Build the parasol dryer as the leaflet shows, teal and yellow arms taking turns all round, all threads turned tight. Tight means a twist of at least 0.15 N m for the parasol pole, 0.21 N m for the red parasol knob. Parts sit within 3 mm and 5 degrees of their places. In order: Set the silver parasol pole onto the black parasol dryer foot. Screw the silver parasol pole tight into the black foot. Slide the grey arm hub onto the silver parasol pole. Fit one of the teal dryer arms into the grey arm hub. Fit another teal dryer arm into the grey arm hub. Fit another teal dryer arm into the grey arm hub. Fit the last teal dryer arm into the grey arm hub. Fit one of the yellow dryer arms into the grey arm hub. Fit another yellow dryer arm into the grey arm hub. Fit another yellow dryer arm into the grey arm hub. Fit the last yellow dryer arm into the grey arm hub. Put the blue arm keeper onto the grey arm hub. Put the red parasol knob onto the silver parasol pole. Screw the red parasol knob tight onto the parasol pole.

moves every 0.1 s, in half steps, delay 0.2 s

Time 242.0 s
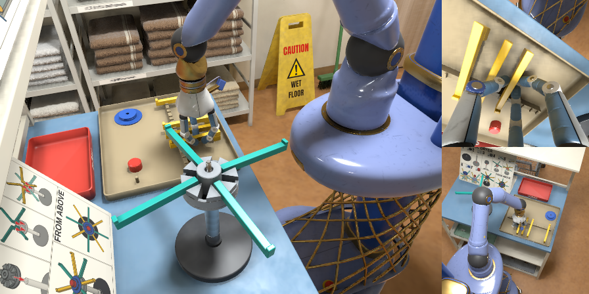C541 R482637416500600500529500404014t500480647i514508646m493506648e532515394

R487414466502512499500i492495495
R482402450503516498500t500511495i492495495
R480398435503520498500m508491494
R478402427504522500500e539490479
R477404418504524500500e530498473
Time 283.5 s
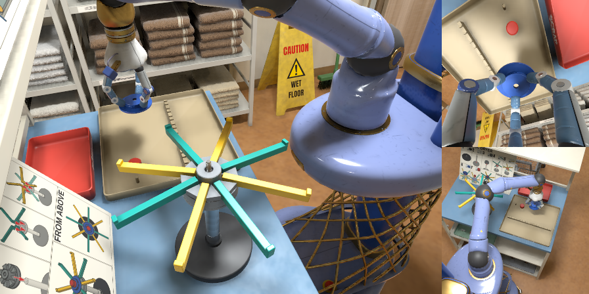C541 R447609419499600500419499558044t500472646i526515646m474516646e516537381

R554438407499470498500e577456466
R556440406501472497500e578460470
R556442406501472497500e576464476
R557446403501472497500e578468482
R558448402499472498500e575472486
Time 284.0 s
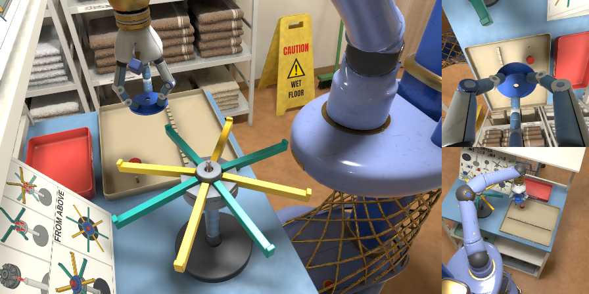C541 R462593395499600500406499535044t500472646i526515646m474516646e537525370

R557450401499472498500e572478488
R557454401500474500500e566482489
R559462400502478499500e562488491
R558468402499480498500e553492492
R550482416499484498500
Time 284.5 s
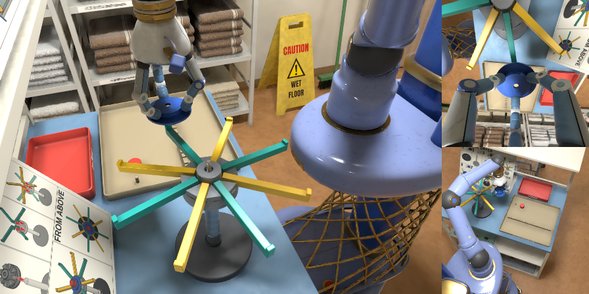C541 R477580369499600500401499511044t500472646i526515646m474516646e557518366

R539498433499488498500
R526510454499492498500
R513516476
R505514492
hold
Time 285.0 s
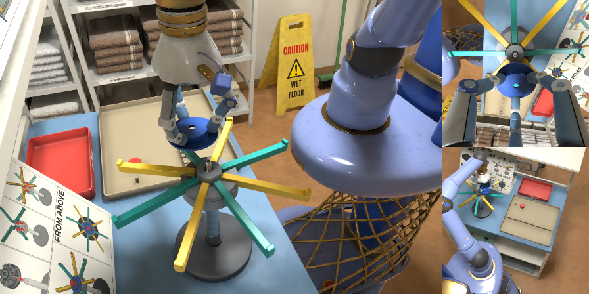C541 R487578352500600500400500499044t500472646i526515646m474516646e568517364

R500502500500498500500
hold
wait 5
R502500499
R504500495
R505502492
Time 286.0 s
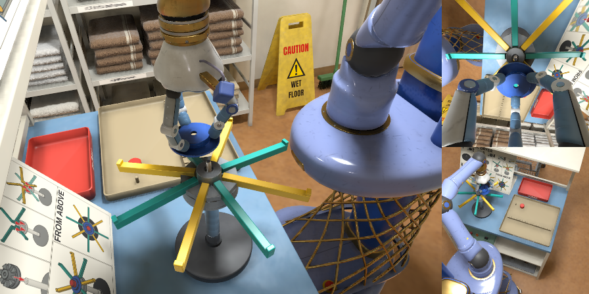C541 R488580351500600500400500499044t500472646i526515646m474516646e568517364

R507502491
R507502491
R507502491
R507502491
R507502491499500498500
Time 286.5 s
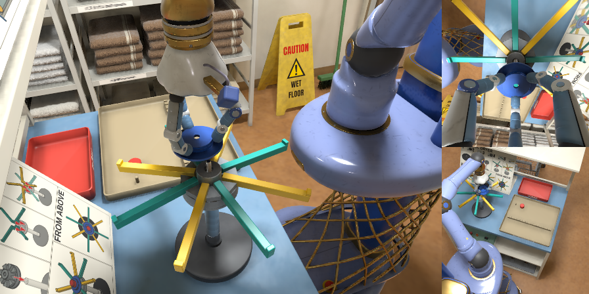C541 R489580349500600500400500499044t500472646i526515646m474516646e569517363

R507502491
R506504490
R506504490
R506502490
R507502491497500499500e506504494
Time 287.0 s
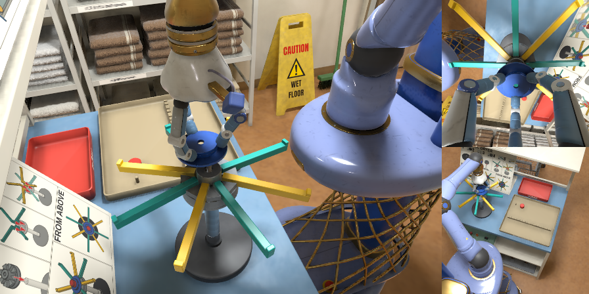C541 R491581347501600500400500499044t500472646i526515646m474516646e570518363

R507502491
R507502491
R505504492
R505506492
R503508493
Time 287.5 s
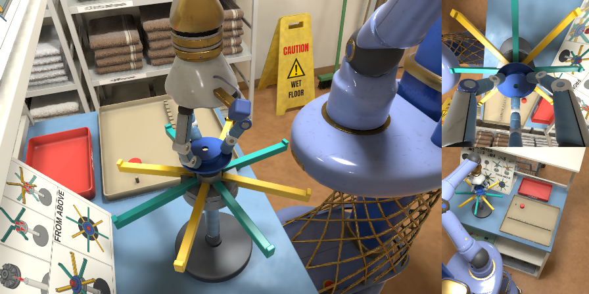C541 R492582344501600499400501499044t500472646i526515646m474516646e572518362

R504508495
R501510497
R500510500
R500510500
R502510499
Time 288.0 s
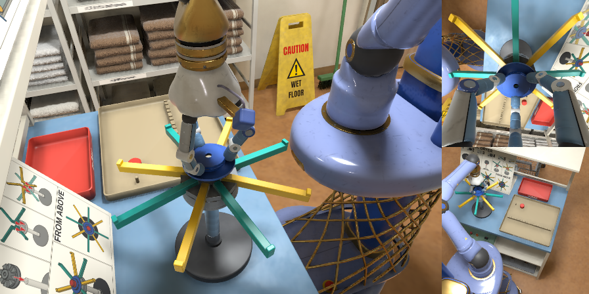C541 R493584343501600499400501499044t500472646i526515646m474516646e572519361

R500512500
R500512500
R501510502
R501508502
R498506501
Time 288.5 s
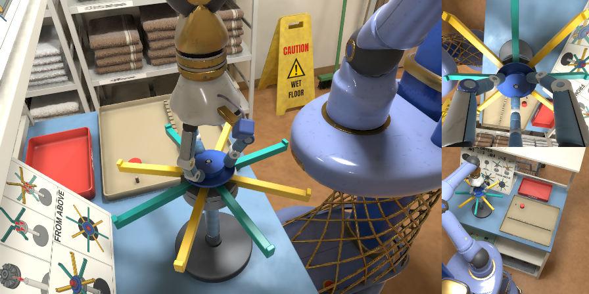C541 R493588342501600499400501499044t500472646i526515646m474516646e572520360

R498504501
R500502500
hold
hold
hold
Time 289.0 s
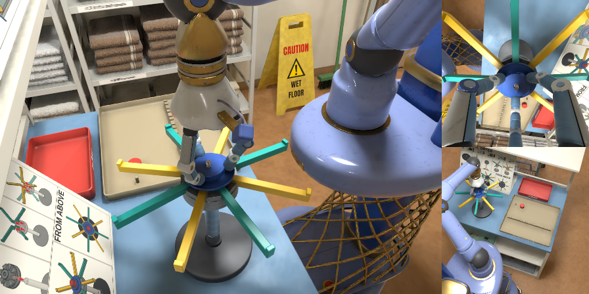C541 R493589343501600499400501499044t500472646i526515646m474516646e572520360

Rt500505499i494496498m506497498
Rt500499500i499500500m501500500
Ri501501500m499500500
Rt500499500i501501500m499501500
Rt500498500i502501500m498501500
Rt500497500i502501500m498501500
Rt500492500i505503500m494503500
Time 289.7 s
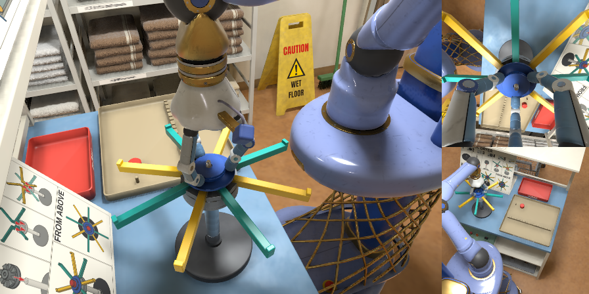C541 R493589343501600499400501499047t500470647i528516647m472516646e572520360

Rm496502500
hold
hold
R500492500
R500480500
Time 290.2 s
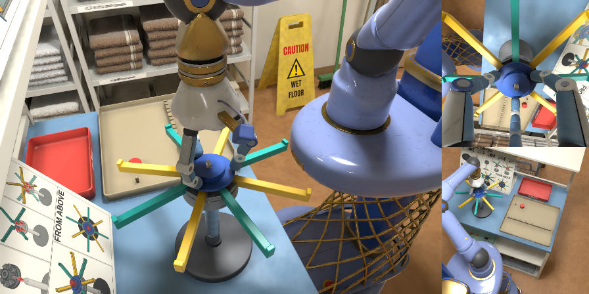C541 R493589343501600499400501499060t500462647i533519647m467519646e572520360

R494460506500498500500
R484438516500490500500
R462442539500476500500e468486521
R438468567500460500500e447490524
R423496585500446500500e434492530
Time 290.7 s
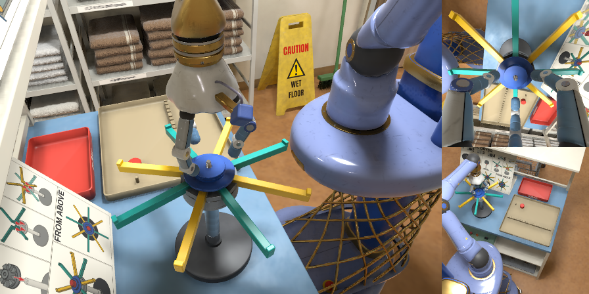C541 R492581344501600499400501496061t500461647i533519647m467519646e571518363

R421512594500436500500e430492535
R424522592499432503500e432496534
R429530589499430503500e436502533
R435540586501426502500e438506532
R436548584501424502500e437510531
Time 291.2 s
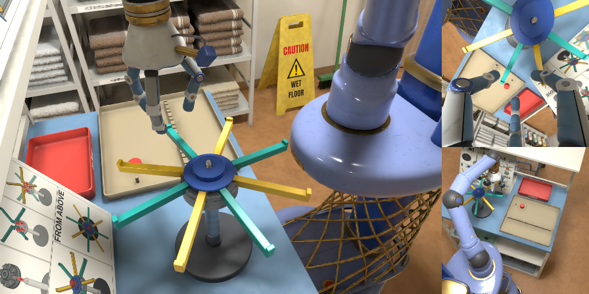C541 R473580365501600499414500449061t500461647i533519647m467519646e554516371

R440558580499424503500e437516528
R445570572499424503500
R449582563501426502500
R453594554502428503500
R459602541500430504500
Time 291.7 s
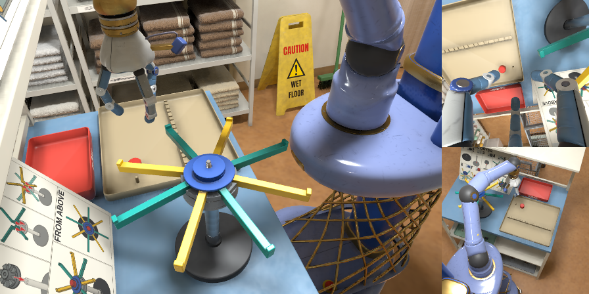C541 R457593387501600499466499406061t500461647i533519647m467519646e536519379

R465608530499434503500e446542511
R473606521501442502500
R480594510501456502500
R489572502499470503500
R495548499499482503500
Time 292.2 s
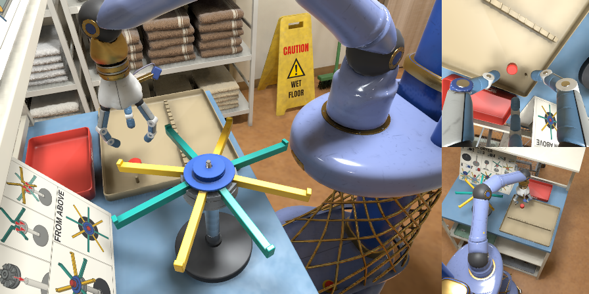C541 R446620397501600500527500404061t500461647i533519647m467519646e521530384

R499528498499490503500
R499514498
hold
R500502500
hold
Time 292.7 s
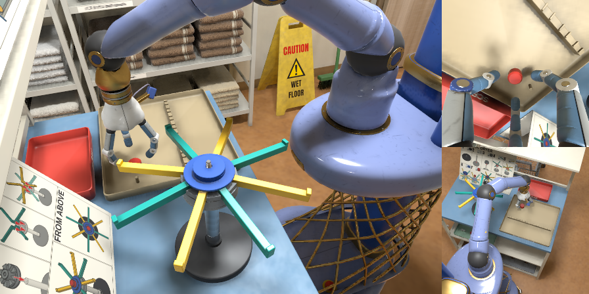C541 R445632398500600500543500410061t500461647i533519647m467519646e517534385

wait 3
R500500500t500505500i496497500m504498500
R500502500
R500506500t500506500i495497500m504498500
R500508500t500506500i495498500m504498500
R499510498t500506500i495498500m504498500
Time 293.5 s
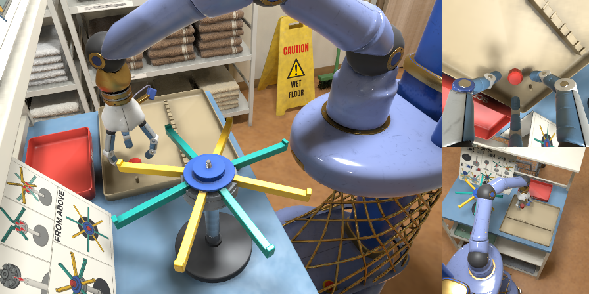C541 R444632397499600500542500409054t500465647i531517647m470518646e517534385

R499512498t500506500i495498500m504498500
R500516500t500506500i496497500m504498500
R500518500t500506500i496497500m504498500
R500520500t500506500i496497500m504497500e495514491
R500522500t500506500i495497500m504497500
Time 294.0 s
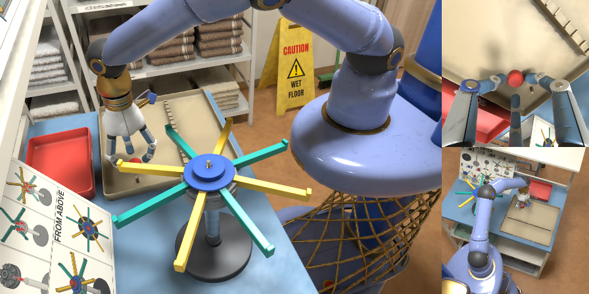C541 R444636397500600500542500409039t500474647i524514647m475515646e516536384

R503516501t500501500i495498500m504497500
R500508500i499500500m501499500
Rt500506497i494497497m506497497
Rt500511496i488493494m512494495
Rt500512495i486492493m514492494
